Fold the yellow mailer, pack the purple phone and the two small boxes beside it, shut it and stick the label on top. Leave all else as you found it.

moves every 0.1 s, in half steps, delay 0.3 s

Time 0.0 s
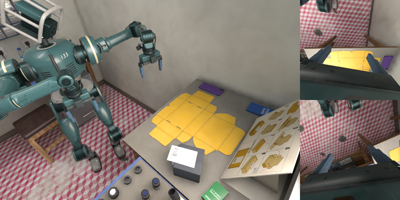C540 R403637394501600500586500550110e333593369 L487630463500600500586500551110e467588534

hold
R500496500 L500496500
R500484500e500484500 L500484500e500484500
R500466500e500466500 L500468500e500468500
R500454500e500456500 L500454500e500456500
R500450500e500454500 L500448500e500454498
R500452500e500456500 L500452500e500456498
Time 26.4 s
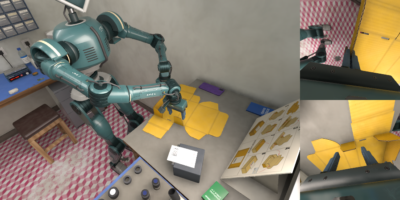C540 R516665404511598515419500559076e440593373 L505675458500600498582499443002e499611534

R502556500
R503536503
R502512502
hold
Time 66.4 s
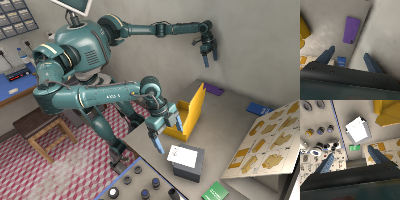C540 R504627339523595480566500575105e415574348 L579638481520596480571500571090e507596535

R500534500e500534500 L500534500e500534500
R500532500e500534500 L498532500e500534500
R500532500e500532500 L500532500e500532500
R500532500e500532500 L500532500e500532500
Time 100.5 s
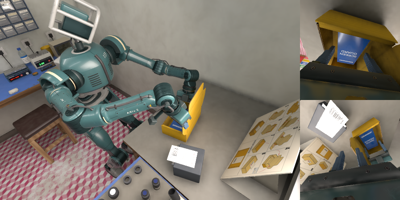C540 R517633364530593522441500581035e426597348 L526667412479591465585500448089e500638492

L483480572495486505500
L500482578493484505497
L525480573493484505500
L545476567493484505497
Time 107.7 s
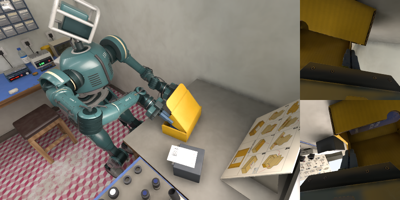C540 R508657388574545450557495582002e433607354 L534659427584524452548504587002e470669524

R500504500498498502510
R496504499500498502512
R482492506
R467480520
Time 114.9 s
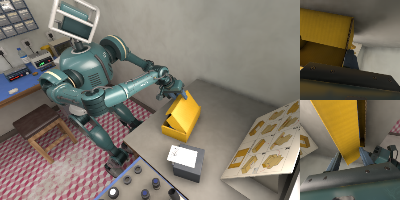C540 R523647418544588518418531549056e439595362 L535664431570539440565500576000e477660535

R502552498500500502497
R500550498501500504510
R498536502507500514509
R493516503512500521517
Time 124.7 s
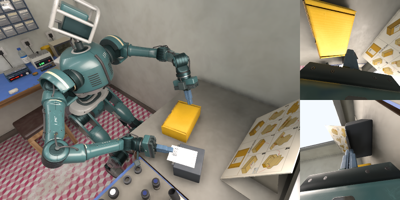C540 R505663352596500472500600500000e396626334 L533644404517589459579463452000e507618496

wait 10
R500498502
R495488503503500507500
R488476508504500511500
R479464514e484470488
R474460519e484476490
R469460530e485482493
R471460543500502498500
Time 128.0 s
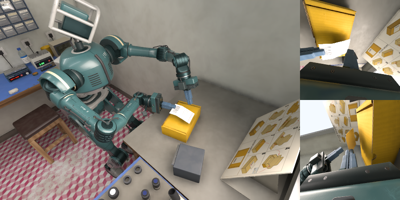C540 R514652409591503458497600502000e433635365 L533644404517590459579463452000e507618496

R496530501501502504500 L483540455500498500500
R495528503505502507500 L484538460
R495528503508500512500 L488544477
R496526501509500516500 L495548493
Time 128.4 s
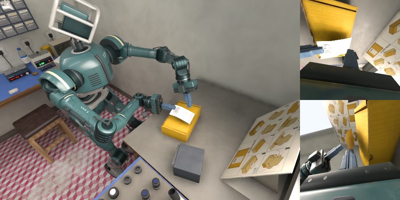C540 R514656409591504458497600502000e433638366 L531648399517590459579463452000e505620491

R498516502506500511500 L502550500
L502546500
L500540502
L500530500
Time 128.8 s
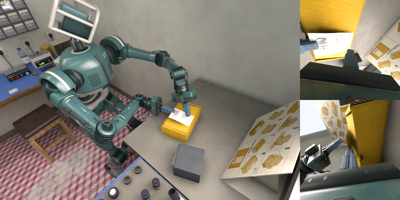C540 R513661410589515458487599507000e432639366 L529658395518589459580463452000e504625489

L500518500
hold
hold
R500498500500500500508
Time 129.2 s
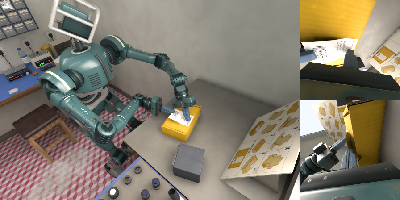C540 R513662410589515458487599508000e432639366 L529664395518589458579462453000e503628490

R500496500500500500513
R500494500
R500496500
R491498506
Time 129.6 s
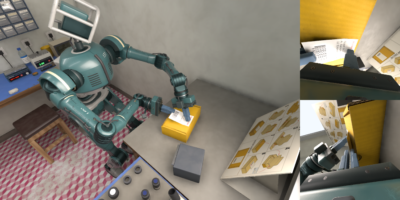C540 R513661410590515458487599508014e432639366 L529664395518589458579462453000e503628490

R479500514e502500500
R474500517
R473498511502500502508 L500510500
R466490478506500509500 L500496500
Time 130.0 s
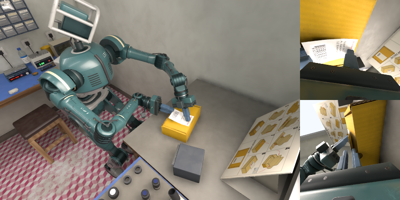C540 R510660411590515458487599508014e432639366 L529664395518589458579462453000e503628490

R456480446511500517514 L498482502e506482501
R452472428512500519500 L483480511
R452470428512500519512e446462427 L467488520
R454472429512502521500e443460431 L465502521
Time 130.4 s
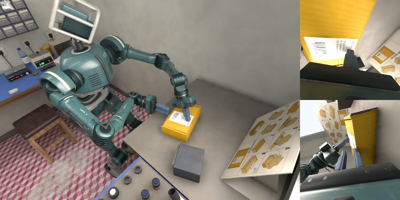C540 R503658407588523459480597512030e428638359 L529663395518589459580462452000e504626490

R460472426512502521516e438458436 L472510517
R468474428512500519500e434460443 L484520509
R475476433511500517517e439460452 L493526503
R479478434510500519500 L498518500
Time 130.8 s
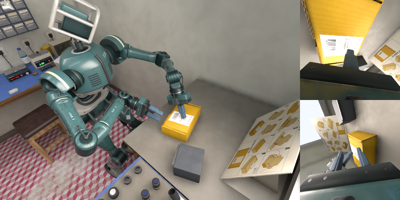C540 R493652391583540462466592521051e415629344 L522662399518589459579462453000e504627495

R481478435510500519517 L500508500
R481478435511502517500 L500496500
R484478441511502517500 L498482502
R489486463508500512500 L481480510
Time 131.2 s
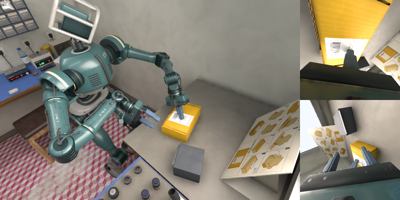C540 R488647377577554466454584528076e401621335 L522664399518589458579462453000e504629496

L465490521
L462502523
L469510520
L479520512
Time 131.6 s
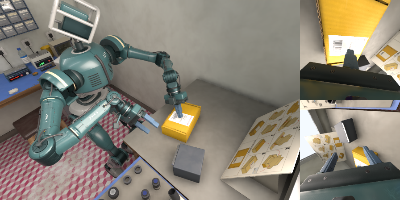C540 R485644369572562469447578532080e394616331 L518662401518589459579462453000e504628498

L493526505
R500500500 L500518500
L500508500
L500494500
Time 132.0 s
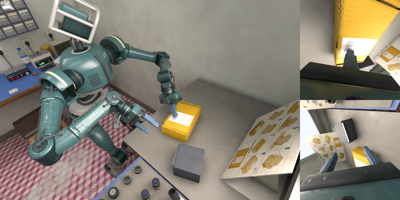C540 R485644369572561469447579532080e394616331 L513665404518589459579462453000e504630501

L502472500502500502510
L509440504500500500508
L516422512500500500518
L526436524
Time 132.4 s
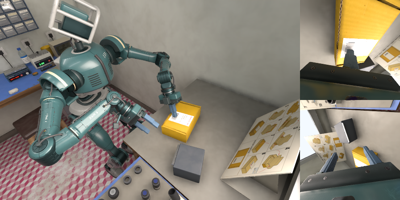C540 R485644369572562469447579532080e394616331 L514663404518589459580463453000e504629501

L534460532500500500519
L538474535
L538478535500500500516
L540478535
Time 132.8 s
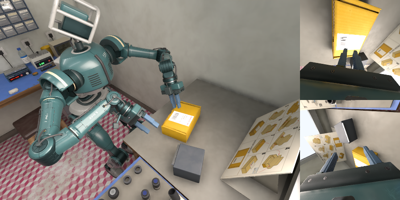C540 R485644369572561469447579532080e394616331 L519649409518589459580462453027e506623503

L539480537500500500516
L538478535
L540478535500500500516
L538480535
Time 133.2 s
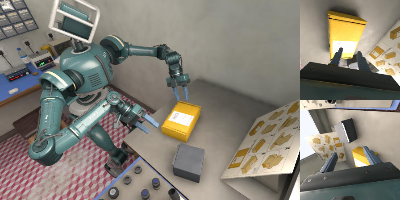C540 R485644369572561469447579532080e394616331 L527645417517589459580463453051e507621510

L538480535500500498516
L539480537
L536480534
L522488521
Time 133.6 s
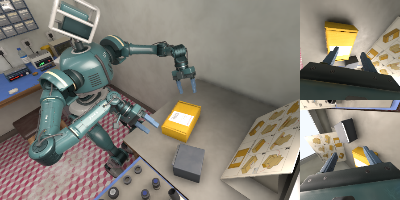C540 R485644369572561469447579532080e394616331 L535640424518589459579462452076e507618515

L507496506
hold
hold
hold
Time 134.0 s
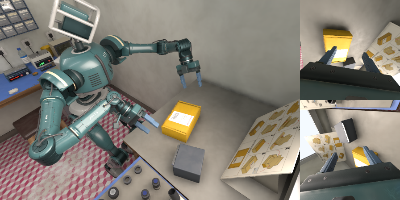C540 R485644369572561469447579532080e394616331 L540637429518589459579462452079e507617517

hold
L498500498
hold
hold
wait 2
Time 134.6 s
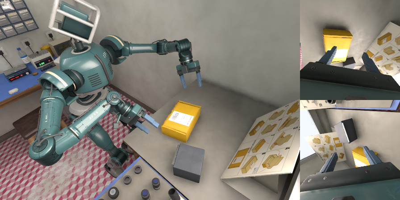C540 R485644369572561469447579532080e394616331 L540637429518589459579462452079e507617517

hold
hold
hold
hold
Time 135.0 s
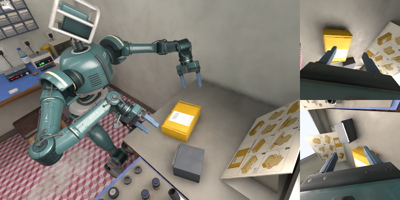C540 R485644369572561469447579532080e394616331 L540637429518589459579462452079e507617517

hold
hold
hold
hold
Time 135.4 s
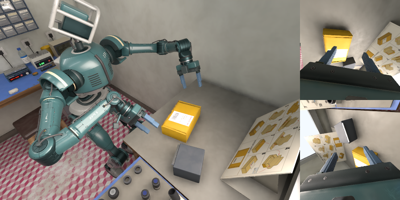C540 R485644369572561469447579532080e394616331 L540637429518589459579462452079e507617517

done
